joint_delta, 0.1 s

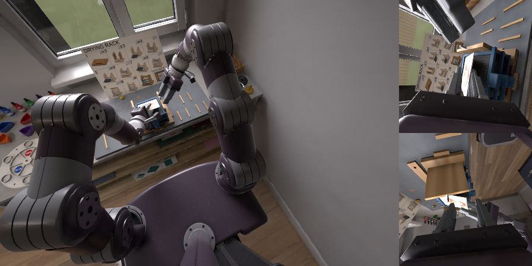R joints 4 45 2 86 -138 -65 59, 513 -86 216, -10 62 -78, -99 -7 7, 46. L joints -20 15 52 100 -8 -51 105, 514 -4 178, 79 -41 -45, -49 0 -87, 20. Torso joints 709. Base. Camera 1 -28 786, 42 -20 -89, -43 -90 0

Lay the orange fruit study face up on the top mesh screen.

L499502502500501497499500 B500500500
